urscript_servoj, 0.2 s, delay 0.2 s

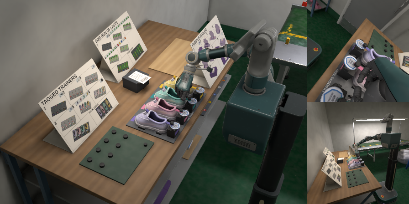R joints 59 75 -81 91 121 -64 -90, 433 -324 918, 1 0 -100, 0 100 0, 0, tips 18 36 104, 18 60 106, 7 43 70, -10 41 62, -21 40 56. Torso joints 780. Base. Camera -96 1026 2115, 36 -67 -65, -88 -47 0
servoj([1.0362, 1.3124, -1.4097, 1.5837, 2.1152, -1.1138, -1.5722])
rq_move(254)
set_thumb([0.018, 0.036, 0.104])
set_index([0.018, 0.060, 0.106])
set_middle([0.007, 0.043, 0.070])
set_ring([-0.010, 0.041, 0.062])
set_little([-0.021, 0.040, 0.056])
set_torso([0.780])
set_base([0.000, 0.000, 0.0000])

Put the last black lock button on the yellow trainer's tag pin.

servoj([1.0745, 1.1696, -1.4302, 1.6994, 1.9747, -1.0089, -1.3012])
rq_move(209)
set_thumb([0.017, 0.025, 0.105])
set_index([0.017, 0.070, 0.108])
set_middle([0.006, 0.043, 0.074])
set_ring([-0.010, 0.040, 0.066])
set_little([-0.021, 0.040, 0.059])
